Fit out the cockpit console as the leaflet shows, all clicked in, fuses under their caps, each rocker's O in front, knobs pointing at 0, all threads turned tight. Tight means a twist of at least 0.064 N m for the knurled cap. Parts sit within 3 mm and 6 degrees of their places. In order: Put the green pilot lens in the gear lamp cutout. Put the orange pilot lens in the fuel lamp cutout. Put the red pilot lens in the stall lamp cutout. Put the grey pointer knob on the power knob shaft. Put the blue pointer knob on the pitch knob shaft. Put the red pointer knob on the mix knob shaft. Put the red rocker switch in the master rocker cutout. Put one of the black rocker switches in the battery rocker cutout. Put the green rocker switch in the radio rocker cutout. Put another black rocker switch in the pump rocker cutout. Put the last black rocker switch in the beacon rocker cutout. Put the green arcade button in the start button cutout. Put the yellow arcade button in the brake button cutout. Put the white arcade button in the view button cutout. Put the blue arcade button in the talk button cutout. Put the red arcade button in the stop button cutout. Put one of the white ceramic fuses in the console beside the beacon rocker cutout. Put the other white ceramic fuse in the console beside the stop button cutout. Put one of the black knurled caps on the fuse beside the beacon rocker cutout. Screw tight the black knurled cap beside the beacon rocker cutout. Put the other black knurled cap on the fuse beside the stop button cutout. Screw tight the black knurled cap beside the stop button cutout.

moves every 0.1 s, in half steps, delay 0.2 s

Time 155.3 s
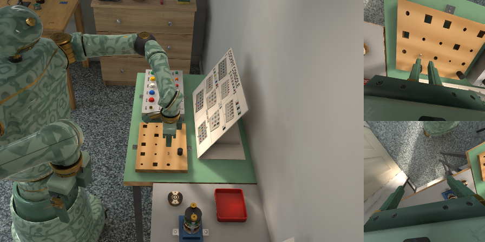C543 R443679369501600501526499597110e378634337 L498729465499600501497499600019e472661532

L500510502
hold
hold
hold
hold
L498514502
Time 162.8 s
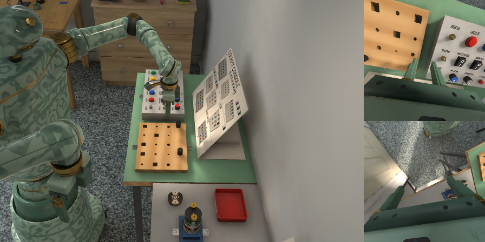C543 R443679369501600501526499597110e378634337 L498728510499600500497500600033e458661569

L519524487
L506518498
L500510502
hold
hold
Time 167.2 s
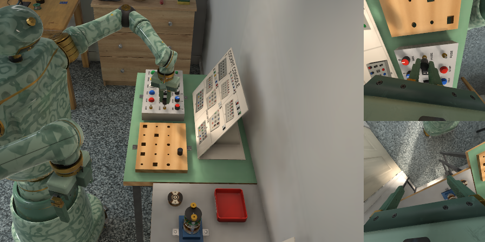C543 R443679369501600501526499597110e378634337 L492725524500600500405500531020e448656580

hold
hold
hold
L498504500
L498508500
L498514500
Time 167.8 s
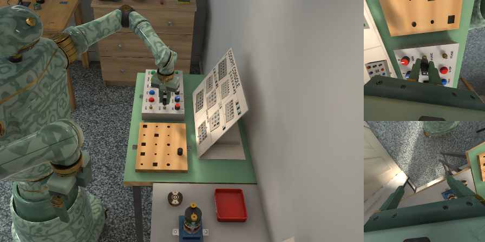C543 R443679369501600501526499597110e378634337 L492726525500600500405500530020e448656580

L498518500
L498522500
L500522500
L500514500
L498506500500508500500
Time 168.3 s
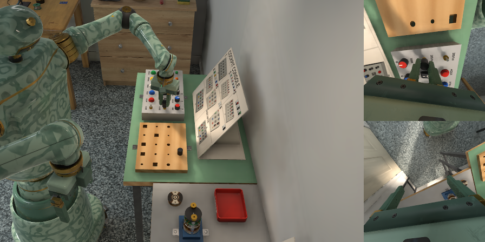C543 R443679369501600501526499597110e378634337 L492730525500600500405500530020e448658580

L498504500500548500500
L498504500500592502500
L498504500498614502497
L498504500498620502500
L500504500500620502500
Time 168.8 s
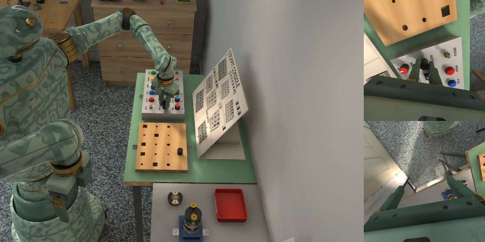C543 R443679369501600501526499597110e378634337 L492732524500600500419500559020e448659580

L500504500500620502500e502506498
L500504500500622502500
L500504500500622502500
L500504500500620502500
L500502498500620502500
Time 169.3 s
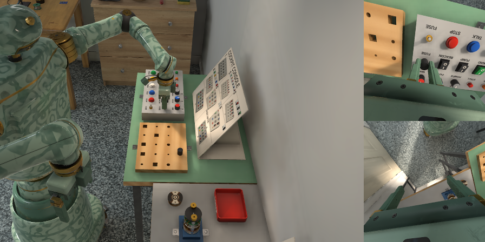C543 R442679369501600501526499597110e378633337 L492732525500600500513500599020e448662581

L500502498500622502500
L500502498500622502500
L498502498500620502500
L498502498500620502500e502506498
L498502498500620504500
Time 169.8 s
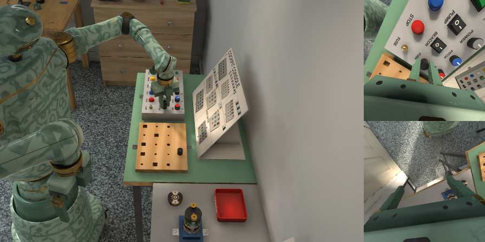C543 R443679369501600501526499597110e378633337 L492732525501600500593499536020e448665581

L498502498500622504500
L498502498498622502500
L498502498498620502500
L498502498500620502500
L496502498500622502500
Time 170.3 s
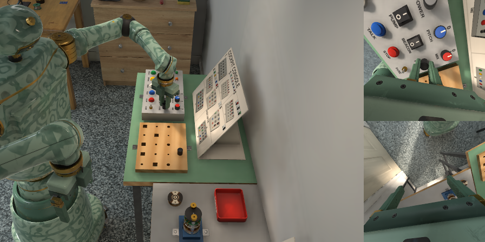C543 R443679369501600501526499597110e378634337 L492732525501600500576500435020e447667581

L496502498500622504500e502506498
L496502498500620504500
L496502498500620502500
L496502498498622502500
L496502500500622504500
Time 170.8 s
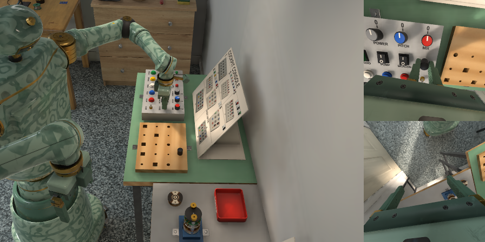C543 R443679369501600501526499597110e378634337 L492732525500600500480500402020e447670581

L496502500500614502500e500504500
L498500500500572502500
L498500500500528502500
L498500500500506502500
hold
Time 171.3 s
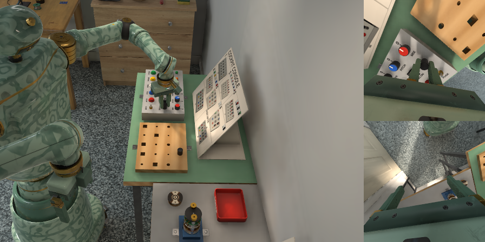C543 R443679369501600501526499597110e378634337 L492732524501600500409501459020e447671581

hold
L498500500500500500509
hold
L498500500
hold
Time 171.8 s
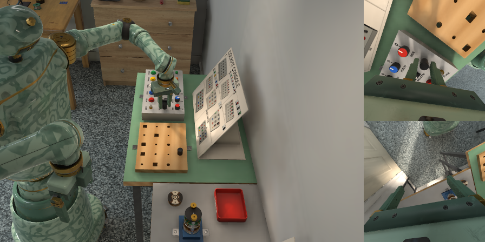C543 R443679369501600501526499597110e378634337 L492732524501600500408501462029e447671581

L498500500500492500500
L500500500500452500500
L500498500500408500500
L500498500500386498500
L498498500500382498500
L498500502500380498500
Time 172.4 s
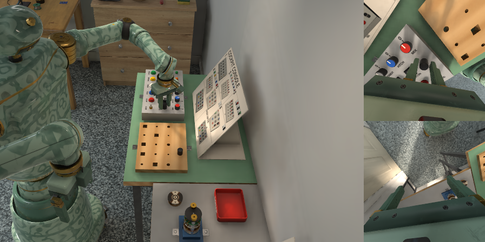C543 R443679369501600501526499597110e378634337 L492732524500600500425500434029e447671581

L500498500500380498500
L500498500502380498500e504486498
L500500500502382500500
L500500500500382500500
L498498500500380498500
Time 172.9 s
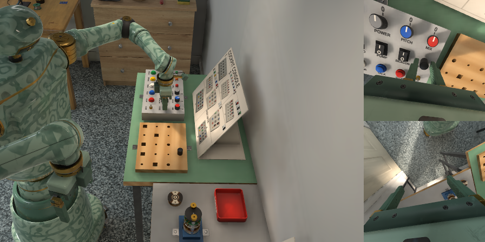C543 R443679369501600501526499597110e378634337 L492732524500600500523500403029e447669581

L498498500502380498500
L500498500502380498500e502486498
L500500500500380498500
L500500500500380498500
L498500500500380500500
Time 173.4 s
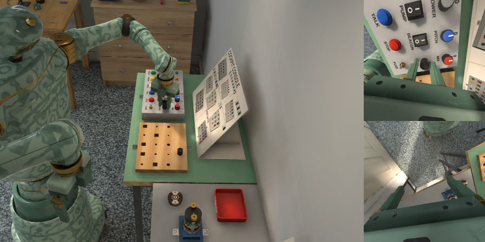C543 R443679369501600501526499597110e378634337 L492732525500600501596500473029e448666581

L498498500500380500500
L498498500500380498500
L498500500502382498500e502486498
L500498500502380498500
L500498500500380498500
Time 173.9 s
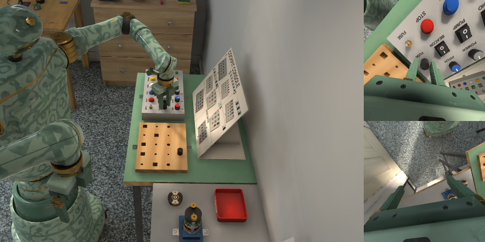C543 R443679369500600501526499597110e378633337 L492732524500600500569500572029e448664581

L498500500500380498500
L498500500500380498500
L500498500500380498500e502484498
L500498500500382500500
L500498500500380500500
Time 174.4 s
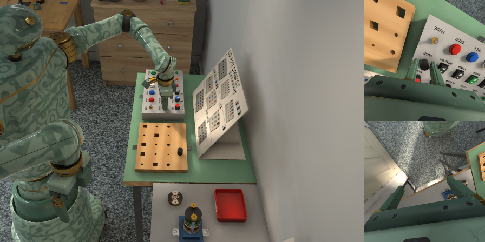C543 R443679369501600501526499597110e378633337 L492732524500600500469500595029e448662580

L500500500500388498500
L498500502500428498500
hold
L498498500500496500500
hold
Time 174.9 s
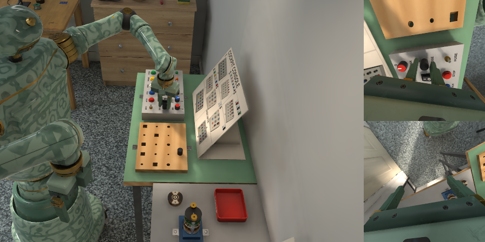C543 R443679369501600501526499597110e378634337 L492732525500600500405500531029e448659580

hold
L500500500500500500488
hold
hold
hold
L498500500500508500500
